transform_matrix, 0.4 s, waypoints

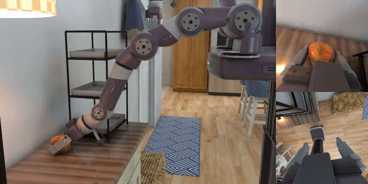R 394 -188 430, 0 0 -100, 0 -100 0, 94. L 686 239 26, 78 0 -63, 0 -100 0, 89. Camera 179 1158 435, 21 -96 -20, -98 -22 0
right matrix: 1.000 0.000 -0.001 0.394 0.000 -1.000 -0.001 -0.188 -0.001 0.001 -1.000 0.430; gripper: 0.094
left matrix: 0.630 0.004 0.777 0.686 0.005 -1.000 0.002 0.239 0.777 0.002 -0.630 0.026; gripper: 0.089

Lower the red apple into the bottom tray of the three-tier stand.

left matrix: 0.627 0.004 0.779 0.688 0.005 -1.000 0.002 0.239 0.779 0.003 -0.627 0.025; gripper: 0.079
